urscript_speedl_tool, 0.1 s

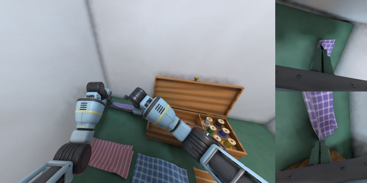R 20 489 413, 10 93 36, 23 -37 90, 2. L -205 485 480, 10 93 36, 24 -38 89, 2. Base. Head 0 38. Camera 553, 0 62 79, 100 0 0

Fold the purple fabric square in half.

speedl(in_tool([-0.001, -0.078, 0.037, 0.00, 0.00, 0.00]), a=5) # right
rq_move(251) # right
speedl(in_tool([0.000, -0.080, 0.036, 0.00, 0.00, 0.00]), a=5) # left
rq_move(251) # left
set_base([0.000, 0.000, 0.00])
set_head([0.00, 0.00])
